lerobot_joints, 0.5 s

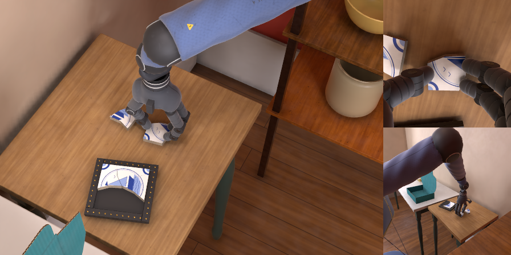R joints 122 6 -128 98 -53 28 -39, 757 69 32, -1 0 -100, -78 -62 0, 35, tips 0 -29 176, 15 29 178, -15 28 178. Torso joints 507. Base. Camera 48 484 1311, 44 -32 -84, -56 -83 2
{"j1.pos": 122.3, "j2.pos": 6.4, "j3.pos": -127.7, "j4.pos": 97.8, "j5.pos": -52.6, "j6.pos": 27.8, "j7.pos": -38.6, "grip.pos": 23, "thumb_x.pos": 0.0, "thumb_y.pos": -29.0, "thumb_z.pos": 176.2, "index_x.pos": 15.2, "index_y.pos": 28.7, "index_z.pos": 177.7, "middle_x.pos": -15.2, "middle_y.pos": 28.5, "middle_z.pos": 177.8, "t1.pos": 507.4, "forward.pos": 0.0, "left.pos": 0.0, "turn_left.pos": 0.0}

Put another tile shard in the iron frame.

{"j1.pos": 122.2, "j2.pos": 6.4, "j3.pos": -127.7, "j4.pos": 97.8, "j5.pos": -52.6, "j6.pos": 27.6, "j7.pos": -38.7, "grip.pos": 10, "thumb_x.pos": 0.0, "thumb_y.pos": -8.3, "thumb_z.pos": 169.6, "index_x.pos": 15.2, "index_y.pos": 12.5, "index_z.pos": 173.3, "middle_x.pos": -15.2, "middle_y.pos": 12.8, "middle_z.pos": 173.2, "t1.pos": 507.2, "forward.pos": 0.0, "left.pos": 0.1, "turn_left.pos": 0.0}
